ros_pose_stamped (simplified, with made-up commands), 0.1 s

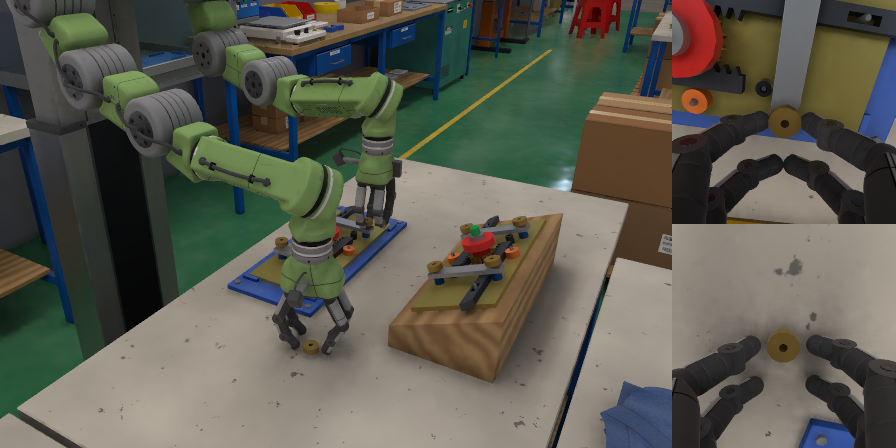R 652 -262 16, 0 1 -100, -96 -27 0, 35, tips 19 -25 147, 18 25 147, -18 26 147, -18 -25 147. L 589 77 59, 0 1 -100, -13 99 1, 23, tips 18 20 146, 18 -19 146, -18 -8 142, -18 8 142. Base. Camera 1057 -898 598, -44 77 -45, 87 50 0
right_pose: {position: {x: 0.6521, y: -0.2616, z: 0.0161}, orientation: {x: -0.798, y: 0.602, z: 0.002, w: 0.002}}
right_gripper: {position: 0.0346}
right_thumb: {thumb_x: 0.0189, thumb_y: -0.0252, thumb_z: 0.1470}
right_index: {index_x: 0.0184, index_y: 0.0254, index_z: 0.1466}
right_middle: {middle_x: -0.0184, middle_y: 0.0256, middle_z: 0.1467}
right_ring: {ring_x: -0.0184, ring_y: -0.0255, ring_z: 0.1468}
left_pose: {position: {x: 0.5891, y: 0.0767, z: 0.0592}, orientation: {x: -0.063, y: 0.998, z: 0.003, w: 0.002}}
left_gripper: {position: 0.0226}
left_thumb: {thumb_x: 0.0185, thumb_y: 0.0195, thumb_z: 0.1463}
left_index: {index_x: 0.0184, index_y: -0.0191, index_z: 0.1464}
left_middle: {middle_x: -0.0184, middle_y: -0.0079, middle_z: 0.1422}
left_ring: {ring_x: -0.0184, ring_y: 0.0076, ring_z: 0.1424}
base: {forward: 0.0000, left: 0.0000, turn_left: 0.000}

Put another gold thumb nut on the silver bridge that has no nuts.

right_pose: {position: {x: 0.6520, y: -0.2617, z: 0.0155}, orientation: {x: -0.799, y: 0.602, z: 0.002, w: 0.002}}
right_gripper: {position: 0.0348}
right_thumb: {thumb_x: 0.0189, thumb_y: -0.0247, thumb_z: 0.1467}
right_index: {index_x: 0.0184, index_y: 0.0254, index_z: 0.1463}
right_middle: {middle_x: -0.0184, middle_y: 0.0251, middle_z: 0.1466}
right_ring: {ring_x: -0.0184, ring_y: -0.0256, ring_z: 0.1465}
left_pose: {position: {x: 0.5890, y: 0.0765, z: 0.0590}, orientation: {x: -0.063, y: 0.998, z: 0.003, w: 0.002}}
left_gripper: {position: 0.0297}
left_thumb: {thumb_x: 0.0185, thumb_y: 0.0245, thumb_z: 0.1463}
left_index: {index_x: 0.0184, index_y: -0.0241, index_z: 0.1464}
left_middle: {middle_x: -0.0184, middle_y: -0.0159, middle_z: 0.1432}
left_ring: {ring_x: -0.0184, ring_y: 0.0156, ring_z: 0.1434}
base: {forward: 0.0000, left: 0.0002, turn_left: 0.000}
